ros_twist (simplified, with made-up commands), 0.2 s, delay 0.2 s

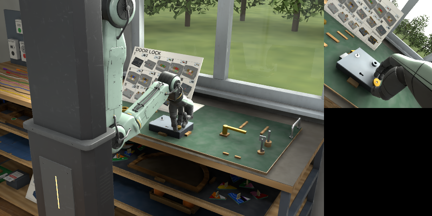R 488 -3 65, 0 0 -100, 100 4 0, 31, tips 19 31 149, 31 80 150, 9 81 149, -13 48 80. Base. Camera -800 -758 735, 78 51 -37, 55 -83 1

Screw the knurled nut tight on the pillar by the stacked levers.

twist: {linear: {x: 0.000, y: 0.002, z: 0.000}, angular: {x: 0.01, y: -0.01, z: 1.29}}
gripper: {position: 0.031}
thumb: {thumb_x: 0.000, thumb_y: 0.000, thumb_z: 0.000}
index: {index_x: 0.000, index_y: 0.000, index_z: 0.000}
middle: {middle_x: 0.000, middle_y: 0.000, middle_z: 0.000}
ring: {ring_x: 0.000, ring_y: 0.000, ring_z: 0.000}
cmd_vel: {linear: {x: 0.000, y: 0.000}, angular: {z: 0.00}}
